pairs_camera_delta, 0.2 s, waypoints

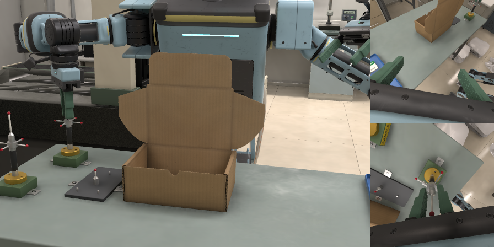R -308 -29 1211, -1 96 28, -48 -25 84, 22. L 388 -165 1166, -70 69 -15, -36 -17 92, 110. Base. Camera 452, 1 -96 -28

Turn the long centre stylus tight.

R: position x=+0 y=+0 z=+0 rotation rx=+0.3 ry=-25.9 rz=-7.6 | L: position x=+0 y=+0 z=+0 | base forward=+0 left=+0 turn_left=+0.0
